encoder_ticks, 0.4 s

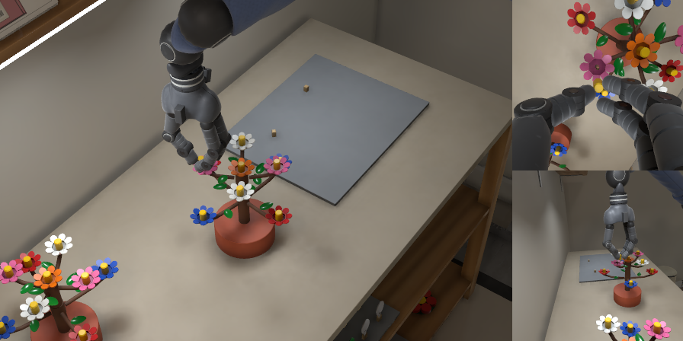R joints 123 0 -122 72 -69 43 -18, 861 117 258, -4 2 -100, -100 3 4, 4, tips 0 -14 177, 15 15 179, -15 10 177. Torso joints 550. Base. Camera 306 1153 1390, 27 -65 -71, -93 -36 -3
3443,2046,661,2865,1258,2536,1841,4,0,-14,177,15,15,179,-15,10,177,550,0,0,2048

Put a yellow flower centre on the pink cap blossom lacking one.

3447,2035,651,2862,1255,2535,1823,0,0,-11,176,15,12,177,-15,9,177,550,0,0,2048
